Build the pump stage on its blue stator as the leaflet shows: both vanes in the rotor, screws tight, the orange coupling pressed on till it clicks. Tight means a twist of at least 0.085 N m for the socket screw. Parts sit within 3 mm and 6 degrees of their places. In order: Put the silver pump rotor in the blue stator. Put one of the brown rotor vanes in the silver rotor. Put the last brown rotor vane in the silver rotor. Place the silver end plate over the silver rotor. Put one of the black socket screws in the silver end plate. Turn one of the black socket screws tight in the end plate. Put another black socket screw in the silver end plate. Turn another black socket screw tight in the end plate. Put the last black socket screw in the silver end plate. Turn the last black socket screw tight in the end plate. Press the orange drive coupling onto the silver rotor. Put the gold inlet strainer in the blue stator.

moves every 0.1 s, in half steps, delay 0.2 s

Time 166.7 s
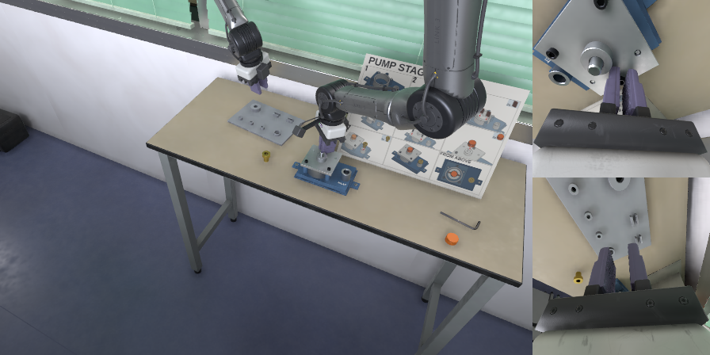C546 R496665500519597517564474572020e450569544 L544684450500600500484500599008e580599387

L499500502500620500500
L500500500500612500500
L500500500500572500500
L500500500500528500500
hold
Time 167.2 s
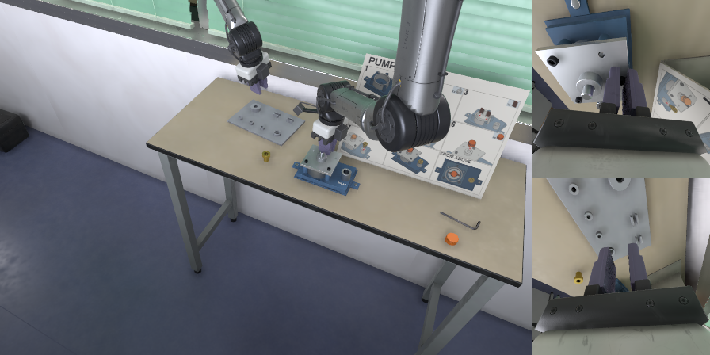C546 R495665500519597517564474572020e450569544 L544684450500600500575500566008e562602379

hold
L500500500500498500510
L500500500500500500508
L500500500500500500500
hold
hold
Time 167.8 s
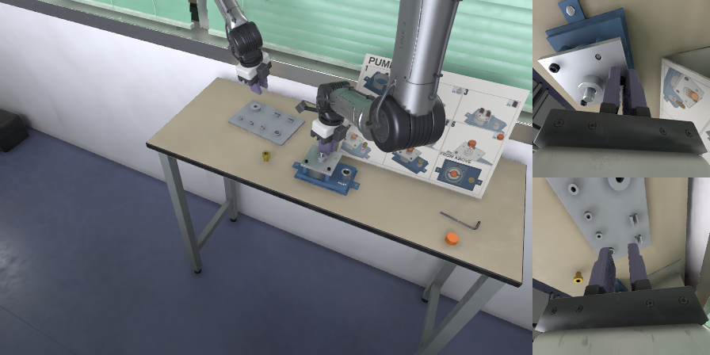C546 R496665500519597517564474572020e450569544 L544684450500600500578500562008e560602378

hold
L500496500
L500484500
L500474500500492500500
L500480500500454500500
L499492502500412500500
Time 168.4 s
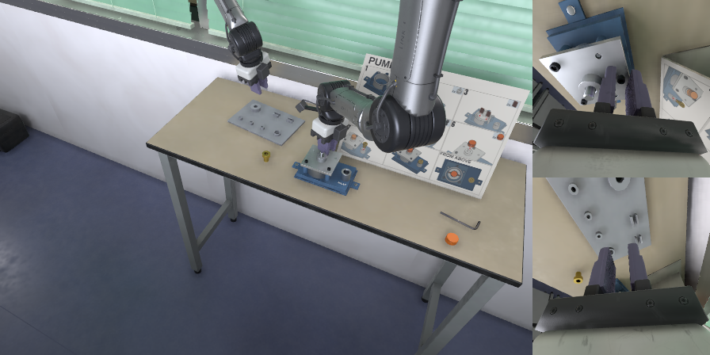C546 R496665500519597517564474572020e450569544 L544683450500600500578500562016e560602378

L501500502500388500500
L500500500500382500500
L501500498500382500500
L500500500499384502500
L499500502499384502500
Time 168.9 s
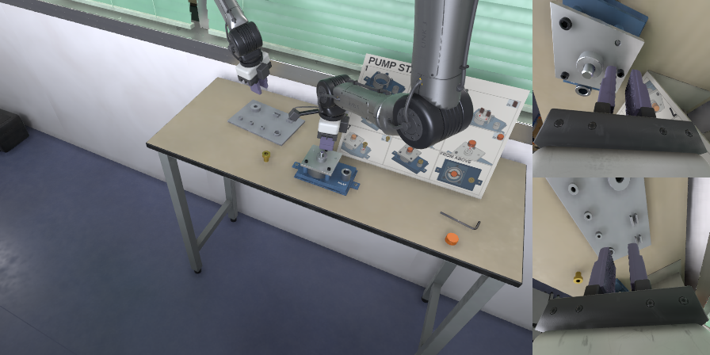C546 R496665500519597517564474572020e450569544 L544681450500600500518500598016e574600382

L500500500499384502500
L501500498500382500500
L500500500500384500500
L499500502500384500500
L499498502499384502500
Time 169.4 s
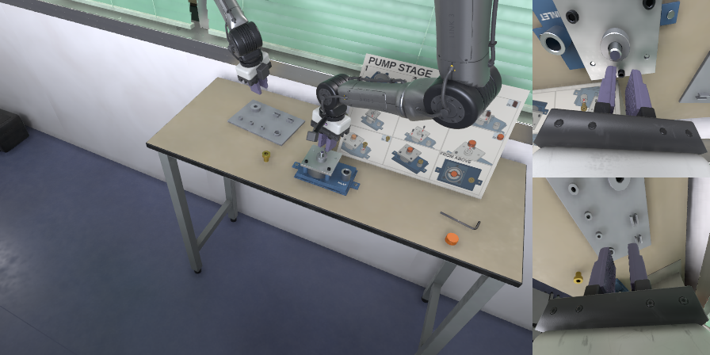C546 R496665500519597517564474572020e450569544 L544681449500600500424500565016e589596393

L500498500500382500500
L500500500500382500500
L500500500500382500500e524474563
L499500502498384499500
L500500500498384499500
